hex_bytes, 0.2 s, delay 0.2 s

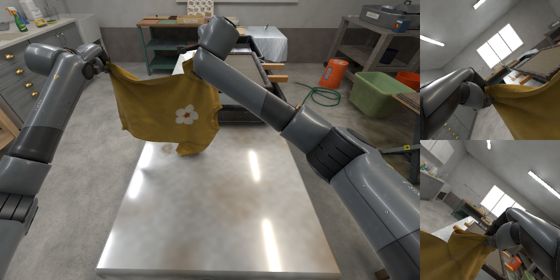R -18 214 667, -7 81 58, -9 -58 81, 0, tips 16 41 124, 24 53 125, 6 51 126, -13 48 121. L -358 267 665, 5 82 57, -5 58 -82, 0, tips 16 -46 123, 24 -56 126, 6 -45 124, -13 -47 121. Base. Head 0 42. Camera 1422, 0 67 74, 100 0 0

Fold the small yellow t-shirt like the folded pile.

83C8967B27BA80A814FFF8008008008008008008008008008008008007CE7AE7F98497F27F4FFF800800800800800800800800800800800800800800800800800
